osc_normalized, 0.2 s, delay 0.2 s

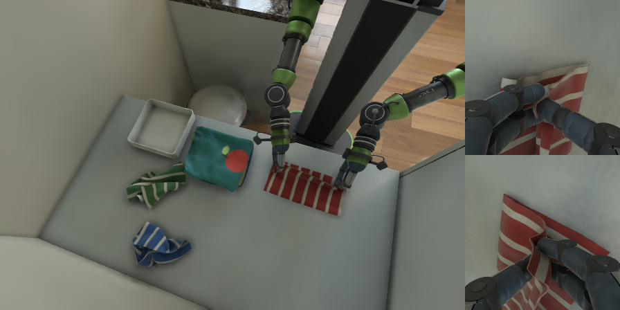R 413 -115 30, 48 27 -83, -74 -38 -56, 0, tips 0 -3 145, 12 4 147, -12 3 147. L 388 91 30, 58 3 -81, 81 4 58, 0, tips 0 2 140, 12 -6 145, -12 -4 144. Base. Camera 709 -109 831, -32 -20 -93, -43 90 -5

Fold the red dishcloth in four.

[-0.019, -0.004, 0.005, 0.000, 0.000, 0.000, 0.74, 0.000, -0.023, -0.001, 0.000, 0.016, -0.004, 0.000, 0.023, -0.004, -0.020, -0.001, -0.003, 0.000, 0.000, 0.000, 0.70, 0.000, 0.012, 0.006, 0.000, -0.013, -0.001, 0.000, -0.013, 0.005, 0.000, 0.000, 0.000]
